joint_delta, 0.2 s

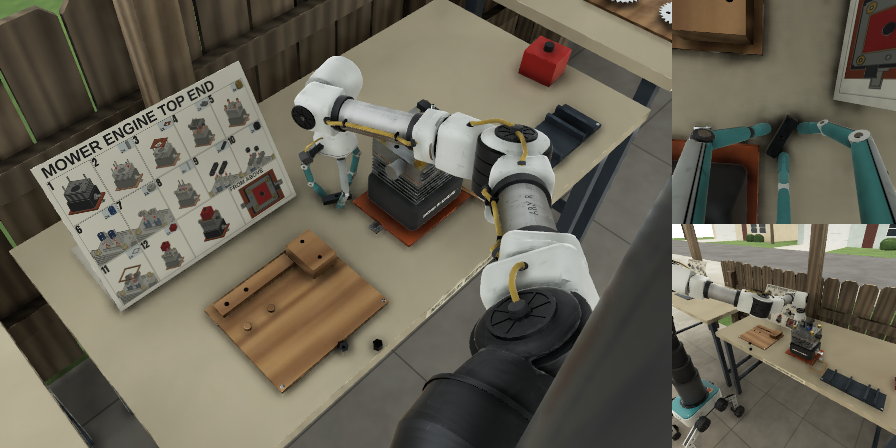R joints 52 59 -60 70 73 -79 41, 569 -571 13, 0 0 -100, 84 -54 0, 42, tips 0 -27 199, 24 14 200, -24 13 199. Torso joints 400. Base. Camera 8 103 1024, 40 -48 -79, -77 -64 0

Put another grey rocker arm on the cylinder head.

R500500500501500500500484t500511500i490494500m509495500 B500500500
